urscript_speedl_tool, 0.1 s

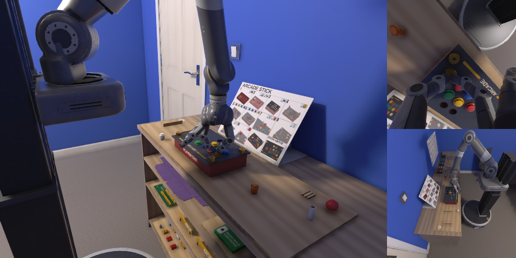R 86 378 772, 0 100 0, -95 0 31, 0, tips 0 -14 175, 30 122 159, 0 9 176, -30 125 157. Base. Camera 477, 0 36 93, 100 -1 0

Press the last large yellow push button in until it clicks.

speedl(in_tool([-0.004, 0.019, -0.060, 0.00, 0.00, 0.00]), a=5)
rq_move(221)
set_thumb([0.000, -0.059, 0.000])
set_index([0.000, 0.000, 0.000])
set_middle([0.000, 0.060, 0.000])
set_ring([0.000, 0.000, 0.000])
set_base([0.000, 0.000, 0.00])
